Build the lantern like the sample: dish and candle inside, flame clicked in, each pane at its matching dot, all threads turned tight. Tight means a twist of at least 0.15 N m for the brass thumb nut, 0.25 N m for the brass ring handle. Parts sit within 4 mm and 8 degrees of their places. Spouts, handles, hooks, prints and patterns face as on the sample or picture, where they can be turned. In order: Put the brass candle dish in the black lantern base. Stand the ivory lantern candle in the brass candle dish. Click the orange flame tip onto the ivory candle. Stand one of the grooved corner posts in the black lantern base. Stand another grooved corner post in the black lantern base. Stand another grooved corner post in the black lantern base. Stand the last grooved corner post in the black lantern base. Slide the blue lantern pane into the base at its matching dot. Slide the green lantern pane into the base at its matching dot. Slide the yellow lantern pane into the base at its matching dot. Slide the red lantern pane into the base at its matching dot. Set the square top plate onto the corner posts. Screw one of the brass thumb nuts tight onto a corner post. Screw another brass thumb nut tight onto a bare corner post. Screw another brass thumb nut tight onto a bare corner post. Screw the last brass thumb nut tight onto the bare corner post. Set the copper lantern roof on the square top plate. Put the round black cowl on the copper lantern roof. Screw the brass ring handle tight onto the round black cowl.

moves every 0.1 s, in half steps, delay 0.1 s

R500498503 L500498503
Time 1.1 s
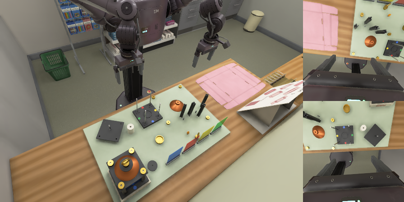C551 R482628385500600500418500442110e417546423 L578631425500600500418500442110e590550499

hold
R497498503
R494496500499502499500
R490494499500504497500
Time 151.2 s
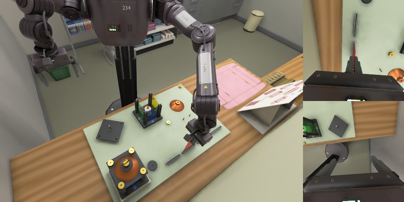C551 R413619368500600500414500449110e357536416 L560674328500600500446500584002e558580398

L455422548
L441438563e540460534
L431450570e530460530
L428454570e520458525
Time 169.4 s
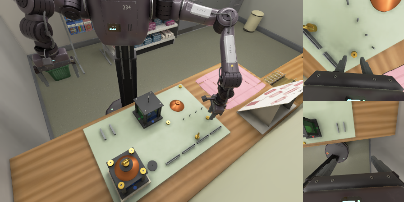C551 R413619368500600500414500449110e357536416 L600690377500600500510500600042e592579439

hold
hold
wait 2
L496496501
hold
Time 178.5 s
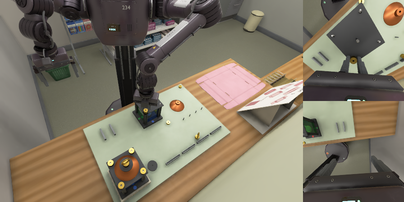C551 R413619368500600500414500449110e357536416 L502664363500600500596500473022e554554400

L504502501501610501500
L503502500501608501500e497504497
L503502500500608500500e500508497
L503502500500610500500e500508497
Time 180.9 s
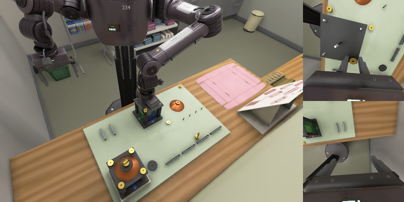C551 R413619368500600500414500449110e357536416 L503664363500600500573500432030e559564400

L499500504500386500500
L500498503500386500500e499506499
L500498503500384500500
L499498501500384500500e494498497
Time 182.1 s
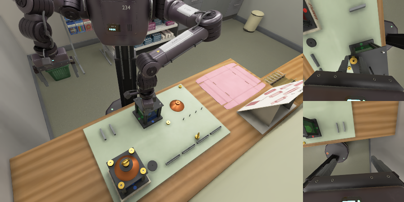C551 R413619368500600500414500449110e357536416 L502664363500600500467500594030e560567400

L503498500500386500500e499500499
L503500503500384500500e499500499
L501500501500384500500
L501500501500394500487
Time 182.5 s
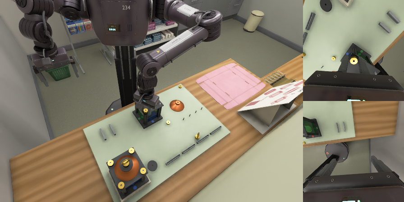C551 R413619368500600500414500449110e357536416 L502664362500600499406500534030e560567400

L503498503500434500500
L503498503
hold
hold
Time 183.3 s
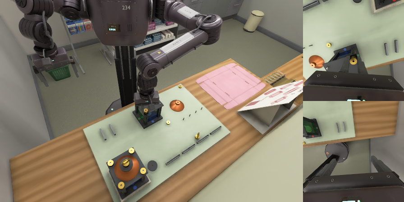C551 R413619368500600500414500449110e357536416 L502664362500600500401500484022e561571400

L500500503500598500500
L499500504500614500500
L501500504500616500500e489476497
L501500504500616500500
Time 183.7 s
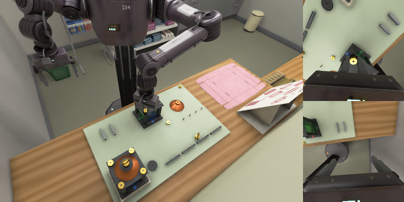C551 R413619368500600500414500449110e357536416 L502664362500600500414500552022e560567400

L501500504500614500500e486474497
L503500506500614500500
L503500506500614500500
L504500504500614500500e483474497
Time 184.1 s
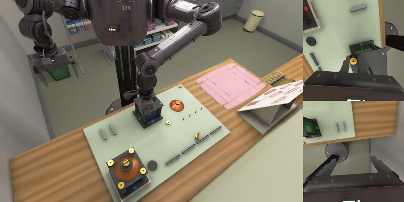C551 R413619368500600500414500449110e357536416 L502664363500600500486500599022e557561400

L504498504500616500500
L504498504500614500500
L506498503500614500500e490490499
L504498501500616500500
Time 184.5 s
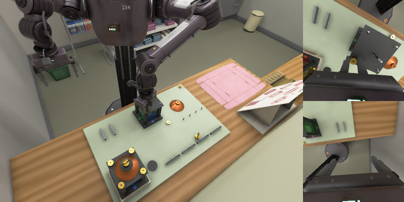C551 R413619368500600500414500449110e357536416 L502664363500600500567500574022e554555400

L504498501500614500500e494500497
L504498501500614500500e501506499
L504498501500614500500e499502499
L503498500500616500500e497502497
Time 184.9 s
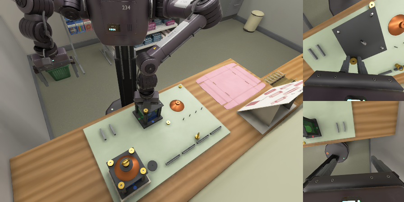C551 R413619368500600500414500449110e357536416 L502664364500600500600500495022e554555400

L503498500500616500500
L503498500500614500500e497504497
L501498499500614500500e501508499
L501498499500616500500e497504497
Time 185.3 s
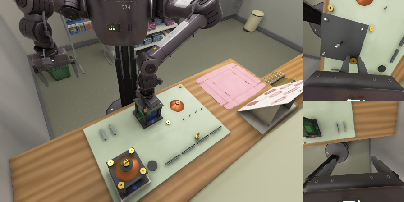C551 R413619368500600500414500449110e357536416 L503664363500600500559500419022e554554400

L500498500500616500500e497502497
L500498500500614500500e494500497
L500498500500614500500e499504499
L499498501500616500500
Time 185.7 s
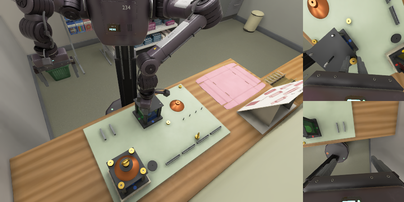C551 R413619368500600500414500449110e357536416 L503664363501600500475500403022e554554400

L499498501500608500510
L500498503500566500508
L500498503500522500500
hold
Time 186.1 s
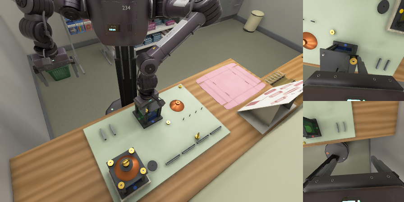C551 R413619368500600500414500449110e357536416 L503664362500600500423500436029e552552400

L503498503500492500500
L503498503500450500500
L503500503500406500500
L503500503500388500500
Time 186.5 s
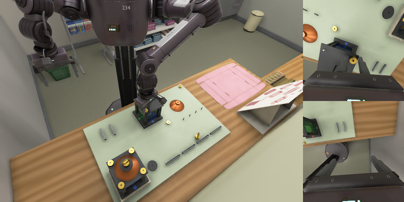C551 R413619368500600500414500449110e357536416 L503664362501600500442500419030e553553400

L501500504500386500500
L501498504500386500500
L501498504500386500500
L501500504499384499500
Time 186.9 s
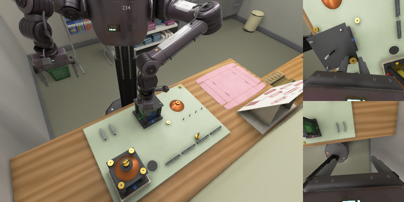C551 R413619368500600500414500449110e357536416 L503664363500600501526500403030e557560400

L500500506500384500500e508522500
L499498504500386500500
L497498503500386500500
L500500503500386500500e497510497
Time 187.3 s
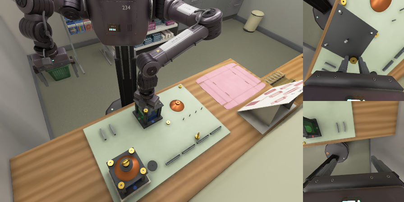C551 R413619368500600500414500449110e357536416 L502664363500600501591500459030e559565400

L500500503499386499500e499498499
L500498503499386499500e499500499
L500498503500384500500e499502499
L500498500500384500500e497508497
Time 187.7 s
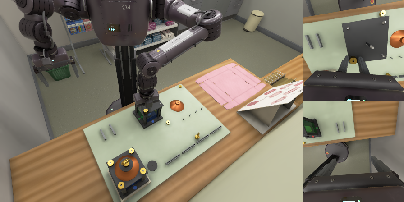C551 R413619368500600500414500449110e357536416 L502664363500600500590500545030e560567400

L500500500500386500500e493502496
L501500501500386500500
L501498501500386500500e494500497
L501500501500384500500e494498497
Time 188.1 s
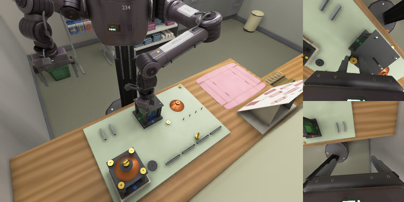C551 R413619368500600500414500449110e357536416 L502664363500600500522500598030e560568400

L500498500500384500500e494496497
L501498501500386500500e499502499
L503498500500386500500e499506499
L503500503500386500500e494500497
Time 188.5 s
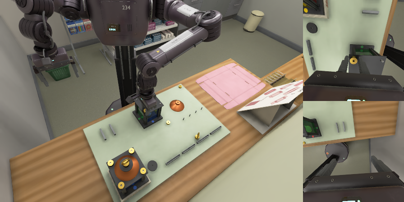C551 R413619368500600500414500449110e357536416 L502664362500600500438500579030e560567400

L503498503500386500500
L501498501500384500500e501518499
L504500501500392500482
L503500503500434500500
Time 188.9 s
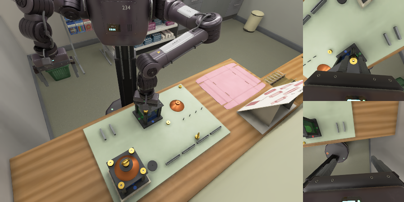C551 R413619368500600500414500449110e357536416 L502664362500600500400500503030e560569400

hold
hold
L500498503500500500500
hold
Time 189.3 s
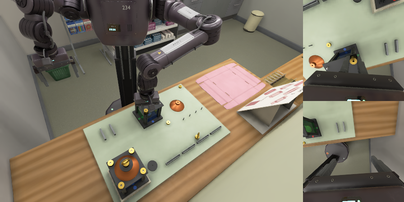C551 R413619368500600500414500449110e357536416 L503664362500600500401500484022e561571400

hold
hold
L500498503500548500500
L500498503500596500500e490480496
L500498503500610500500
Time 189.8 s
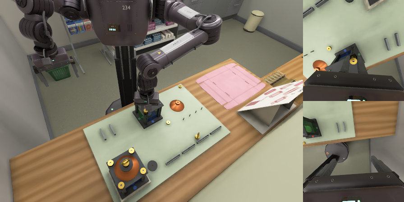C551 R413619368500600500414500449110e357536416 L502664362500600500400500509022e561571400

L500498503500610500500
L501498504500610500500e489474497
L501498504500610500500
L501498504500610500500
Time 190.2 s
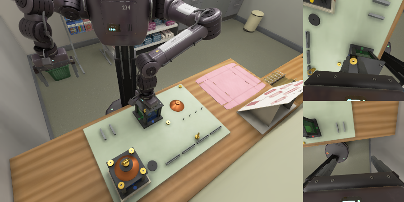C551 R413619368500600500414500449110e357536416 L502664362500600500441500581022e559565400

L501498504500610500500e486476497
L501498504500612500500
L503498503500612500500e484472499
L503498503500610500500
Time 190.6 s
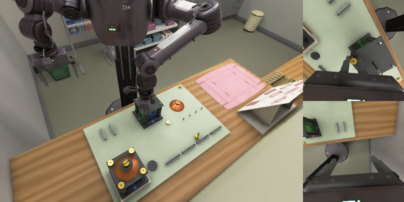C551 R413619368500600500414500449110e357536416 L502664363500600500523500597022e556560399

L503498503500610500500
L503498503500610500500e490488499
L504498501500612500500
L504498501500612500500e499500499
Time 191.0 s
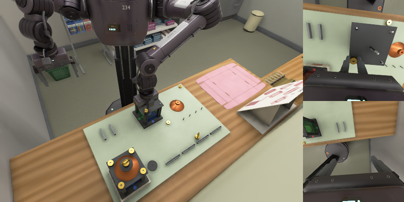C551 R413619368500600500414500449110e357536416 L502664363500600500588500547022e554555400

L504498501500610500500e501506499
L503498500500610500500e499504499
L503498500500612500500e499504499
L503496500500610500500e499502499
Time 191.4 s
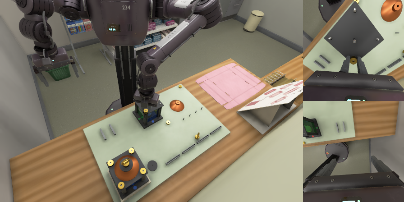C551 R413619368500600500414500449110e357536416 L503664363500600500593500464022e554555400

L503496500500610500500e494500497
L501496499500610500500e494498497
L501496499500610500500e497504497
L500496500500612500500e494502497
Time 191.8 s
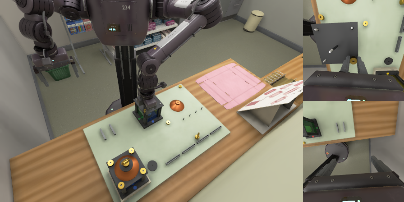C551 R413619368500600500414500449110e357536416 L503665363500600500535500406022e554554400

L500496500500612500500e499502499
L500496500500612500500
L500496500500606500500
L499496501500586500500
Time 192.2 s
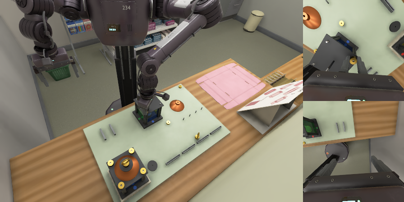C551 R413619368500600500414500449110e357536416 L503665362500600500452500412022e554554400

L500496503500560500500
L500496503500532500500
hold
hold
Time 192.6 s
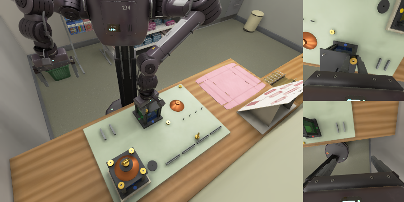C551 R413619368500600500414500449110e357536416 L503665362500600500423500436022e551551400

L501498504500500500500
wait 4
L500498503500520500500
L500498503500536500500
L501498501500526500500
hold
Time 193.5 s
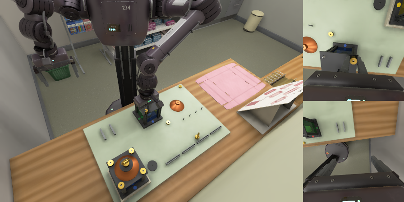C551 R413619368500600500414500449110e357536416 L502665362500600500416500446022e550550400

L503498503
L503498503500504500500
hold
L503498503500504500510
L503498503500502500508
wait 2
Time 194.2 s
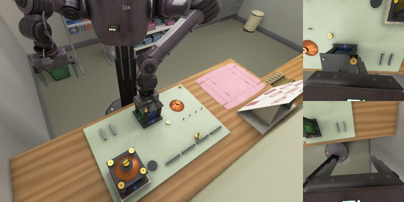C551 R413619368500600500414500449110e357536416 L502665362500600500414500449022e550550400

hold
L501498501500502500500
hold
hold
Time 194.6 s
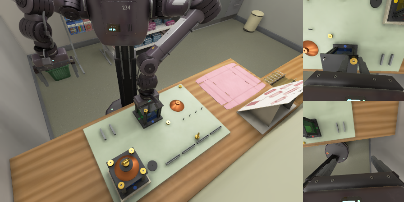C551 R413619368500600500414500449110e357536416 L503664362500600500413500450030e550550400

hold
hold
hold
L500500503
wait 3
R490512490 L501480501
R477530475 L501462501500494500500
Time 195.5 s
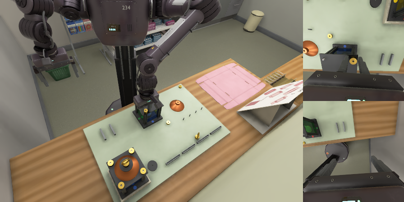C551 R412619367500600500414500449110e357536416 L502664362500600500413500450030e550550400

R460550458 L500458503500470500500
R452560447 L500464503500448500500
R457550455 L499474501500452500500
R473534470e501524479 L500486503500468500500
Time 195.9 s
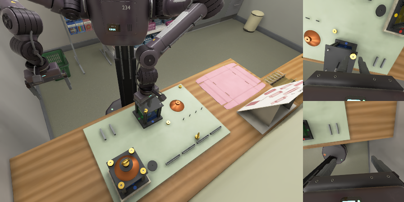C551 R403631357500600500414500449110e356540412 L502656362500600500429500429030e552547402

R489514489e500518486 L501494504500484500500
R497502500e503508491
hold
L503498503
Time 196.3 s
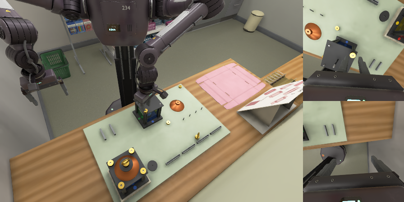C551 R400634354500600500414500449110e355544411 L502655362500600500437500422030e553547402

R503498503
hold
R504498501
R506496503
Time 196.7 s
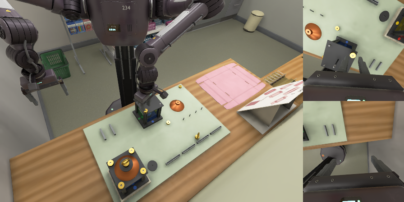C551 R401634354500600500414500449110e355544411 L502655362500600500437500422030e553547402

hold
R504498504
hold
hold
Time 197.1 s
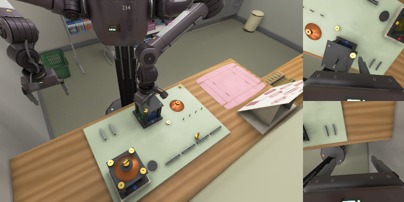C551 R401634354500600500414500449110e356544410 L502655362500600500437500422030e553547402

B500500502
B500499508
B500497519
B501494531
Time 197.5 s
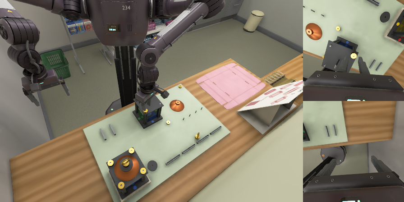C551 R403634353500600500415500448110e356544409 L504655363500600500438500421030e554547403

B501493542
B501492551
B502491559
B502489565
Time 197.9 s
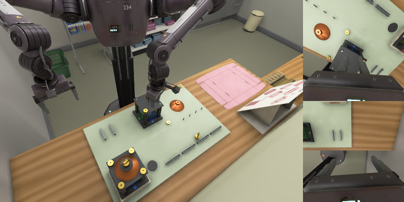C551 R417634345500600500423500436110e362544396 L516655368500600500450500414030e559547414

B502488570
B502488574
B502488576
B502488575
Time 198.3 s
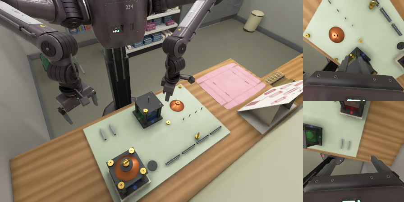C551 R442634336500600500439500421110e377544374 L533655381500600500470500405030e565547435

B502488573
B502489570
B502490564
B502491557
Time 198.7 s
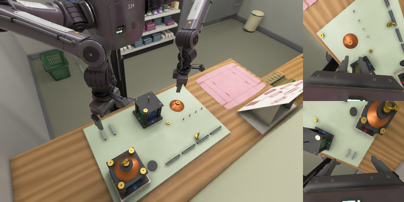C551 R469634333500600500458500409110e397544355 L547655397500600500492500400030e566547457

B501492549
B501493539
B501495529
R497498503500500500500 B500497518
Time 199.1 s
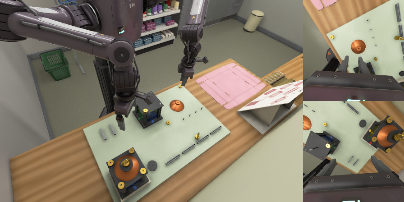C551 R486634335500600500471500404110e413544345 L554655409500600500507500400030e564547472

B500499507
hold
hold
hold
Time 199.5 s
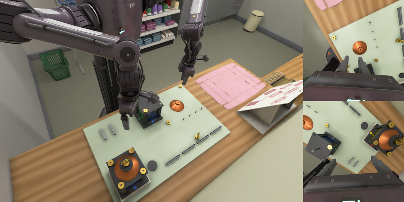C551 R488634335500600500474500404110e417544343 L555655411500600500509500400030e564547475

L503510514500486500512
L507524530500470500500
L512540548500450500500
L515554562500432500500
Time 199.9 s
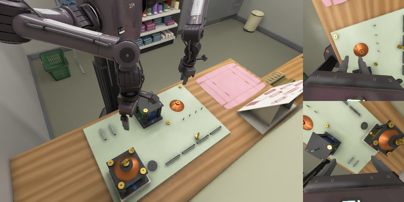C551 R488634335500600500473500404110e417544343 L556658414500600500525500403030e565549477

L516562572499422499500e531564559
L517564573499418499500e527566563
L517568573500416500500e520566565
L517568571500420500500e513572564
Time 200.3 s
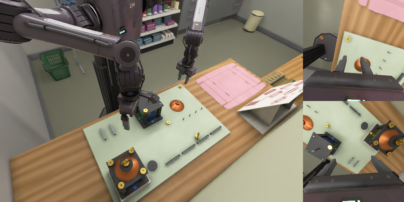C551 R488634335500600500474500404110e417544343 L560672430500600500576500435042e571561490

L512568556500438500500e507564549
L507562538500460500500e504558530
L504546518499480499500e499544513
L500528506
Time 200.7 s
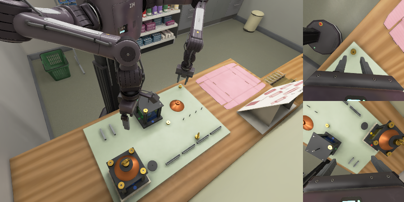C551 R488634335500600500474500404110e417544343 L563687441500600500596500471042e573575501

L499512499
hold
hold
hold
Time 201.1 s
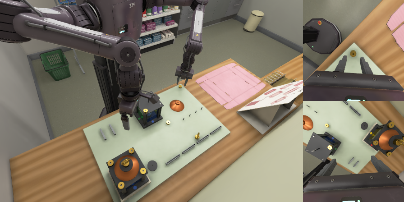C551 R488634335500600500474500404110e417544343 L563690440500600500596500472042e573578501

L500508508501500501500
L499520513
L499528510
L500530503
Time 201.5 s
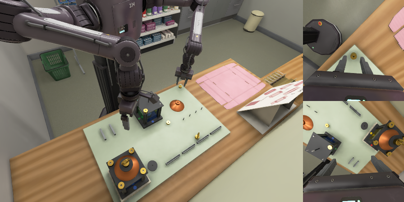C551 R488634335500600500474500404110e417544343 L563693442500600501596501472042e573580501

L499524501
L499514501
L499506501
hold
